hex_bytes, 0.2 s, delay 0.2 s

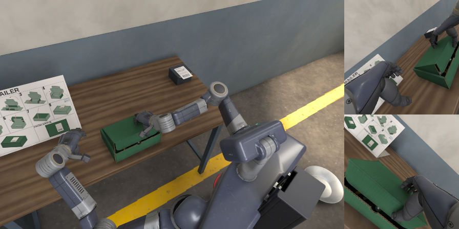R -65 965 735, -13 98 15, -65 -20 73, 71, tips 14 2 124, 21 88 126, 4 89 125, -12 84 122, -27 86 109. L -305 896 573, 8 93 35, 2 35 -94, 70, tips 15 -4 124, 21 -89 125, 4 -89 125, -13 -90 122, -28 -92 108. Base. Camera 1085, 7 75 65, 100 -9 0

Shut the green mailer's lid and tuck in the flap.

8008008008008008006997FE7F47FF800800800800800800800800800800800800800800800800800800430800800800800800800800800800800800800800800800800800800
